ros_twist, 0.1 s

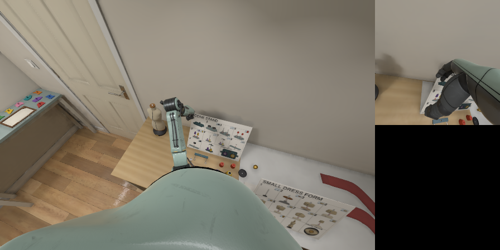R 635 147 278, -5 7 -100, 84 -54 -8, 90, tips 20 2 149, 30 112 150, 8 111 150, -14 48 80. Base. Head 12 54. Camera 101 15 983, 57 12 -81, 20 -98 0

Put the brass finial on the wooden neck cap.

twist: {linear: {x: -0.047, y: -0.211, z: -0.069}, angular: {x: -0.01, y: -0.04, z: -0.35}}
gripper: {position: 0.082}
thumb: {thumb_x: 0.000, thumb_y: 0.013, thumb_z: -0.001}
index: {index_x: 0.000, index_y: -0.012, index_z: 0.000}
middle: {middle_x: 0.000, middle_y: -0.013, middle_z: 0.000}
ring: {ring_x: 0.000, ring_y: 0.000, ring_z: 0.000}
cmd_vel: {linear: {x: 0.000, y: 0.000}, angular: {z: 0.00}}
head: {pan: 0.00, tilt: 0.00}
